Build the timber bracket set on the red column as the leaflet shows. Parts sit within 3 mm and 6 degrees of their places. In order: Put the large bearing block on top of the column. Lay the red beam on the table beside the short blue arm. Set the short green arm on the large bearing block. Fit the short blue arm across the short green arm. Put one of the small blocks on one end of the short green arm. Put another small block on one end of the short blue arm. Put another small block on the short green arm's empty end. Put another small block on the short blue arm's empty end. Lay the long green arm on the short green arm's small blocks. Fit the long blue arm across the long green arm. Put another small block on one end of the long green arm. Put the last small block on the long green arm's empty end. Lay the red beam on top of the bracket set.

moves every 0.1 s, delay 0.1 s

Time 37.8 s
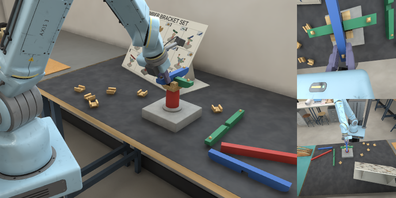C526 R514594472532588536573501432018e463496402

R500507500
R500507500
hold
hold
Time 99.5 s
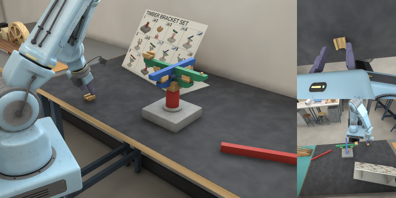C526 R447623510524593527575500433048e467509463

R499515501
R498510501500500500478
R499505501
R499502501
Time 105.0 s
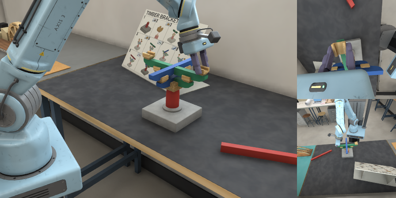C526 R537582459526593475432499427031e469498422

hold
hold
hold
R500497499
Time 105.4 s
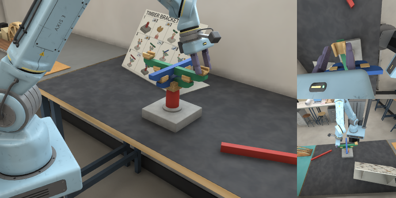C526 R537582459525593475432499427042e470499422

R499492498
R497486496500499499493
R497482493e490494493
R498484482499497499500
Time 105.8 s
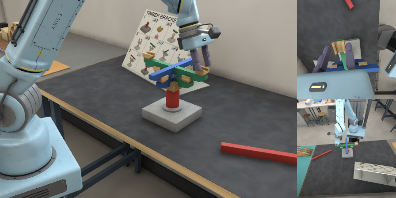C526 R537576457527593475433499426035e466496420

R500492466498492499500
R505500457498489498500
R512507452498487497500
R520515456498487496500e501502475
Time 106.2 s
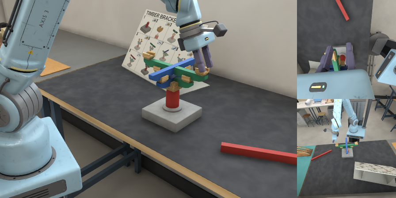C526 R539576440533592477445499417035e460493412

R526521460498487496500e513509474
R532527468498486497500e521515476
R534531476498486496500e527520479
R534535482498488496500e531523482
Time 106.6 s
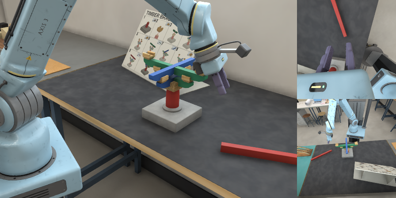C526 R552587426542589483463499407035e468499401

R532539488499492497500e534526487
R528544493500495499500
R521546496
R513541498
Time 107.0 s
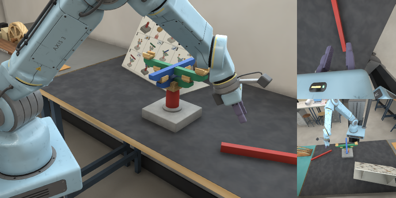C526 R564606421545588486471499404035e483511397

R507532501500500499500
R503519501
R500508501
hold
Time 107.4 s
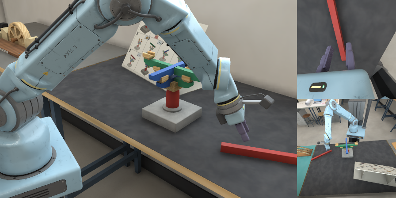C526 R565615422546588486471500404035e488516399

hold
hold
R508504500
R517509500e513516496
R524516500
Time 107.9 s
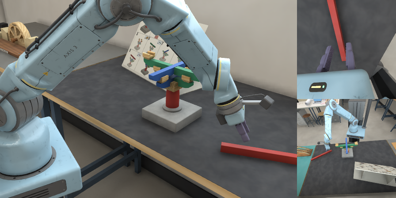C526 R569617422546588486471500404035e491519398

R524518499
R518521500
R510522500
R504518501
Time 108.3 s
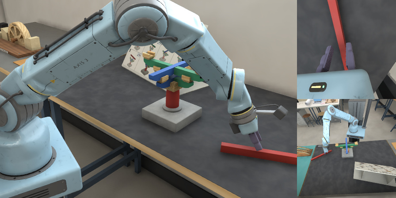C526 R576625422546588486471500404035e498528399

R501514501500500500477
R501507502
hold
R500500501
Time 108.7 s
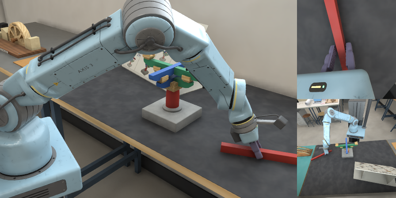C526 R577630422546588486471500404018e499531400

hold
hold
R500491500500500500492
R499480500500501500500
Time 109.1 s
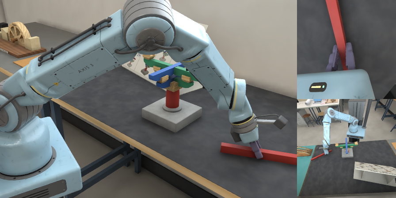C526 R577627422546588486471500404017e499530400

R496466501500502500500e486481497
R492456502500504500500e481475498
R486453503500505500500e477470502
R481452506500505500500e473467506
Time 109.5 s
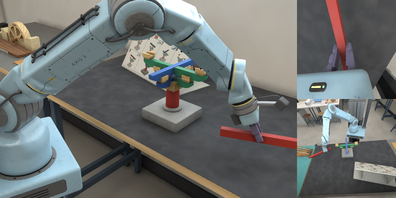C526 R574611423545588484466500406017e491519399

R475455509500506500500e471468509
R471459512500506500500e470469511
R467463515500506500500e469470513
R465467518500506500500
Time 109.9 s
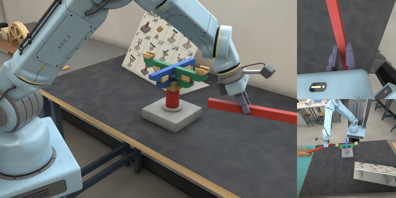C526 R561593428544588480458500409017e478505404

R464470521500506500500
R463472524500506500500
R463477527500506500500
R462480530500506501500
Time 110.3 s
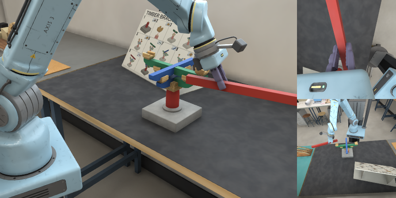C526 R546581438542588476450500413017e464495412

R463482533500506501500
R464484534500506500500e480491516
R465487537500506500500
R467489538500506500500
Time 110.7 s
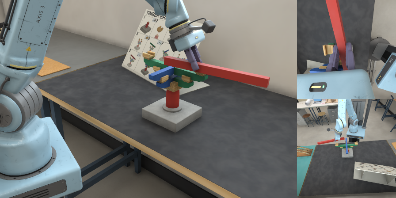C526 R530573453539588472442500418017e454491420

R470492541500505500500
R471494543500505500500
R473497544500506501500
R476499545500506501500
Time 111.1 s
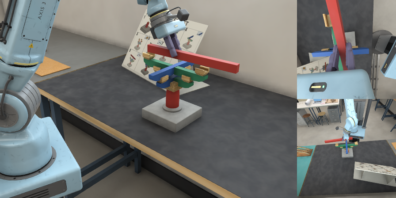C526 R517571471536588469436499423017e453491429

R482502541500505500500e513508521
R487506534500503500500
R493509521
R497511509
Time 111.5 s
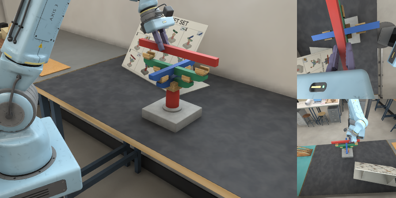C526 R511573486535588466432499427017e457494437

hold
R500502500
hold
hold
R501503500
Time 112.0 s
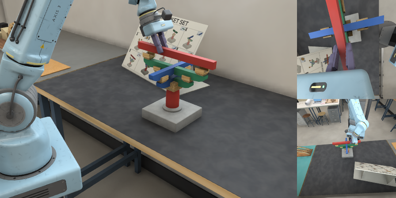C526 R510575487535588467432499427017e458494438

R501506499
R500507499
R500506500
R500506500
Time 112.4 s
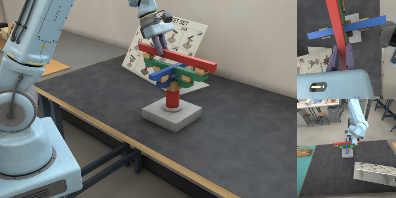C526 R511577486535588467432499427017e459495438

R500506500
hold
hold
R500501500500500500500
